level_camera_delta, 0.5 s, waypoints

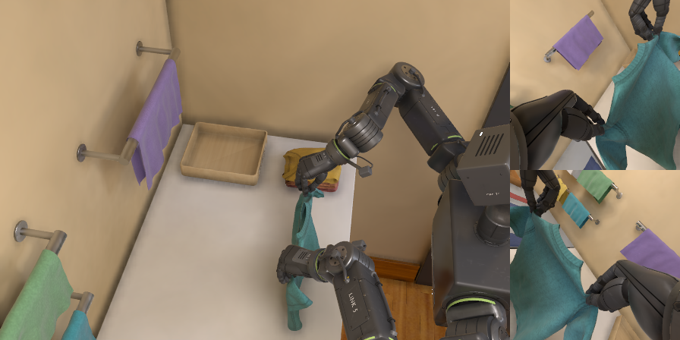R 125 1015 836, -16 99 -4, -96 -17 -22, 0, tips 12 35 105, 18 42 106, 3 40 106, -10 38 103, -23 39 92. L 80 1018 615, -13 99 9, 81 16 -57, 0, tips 12 -34 105, 19 -43 106, 2 -39 105, -11 -38 103, -23 -40 92. Base. Camera 2121, 0 75 67, 100 0 0

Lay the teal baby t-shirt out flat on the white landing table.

R362637531502525488500t505534480i497480490m502489494r500500500l500500500 L361637523495475490501t505464479i495523488m503509495l500500500 B500500500
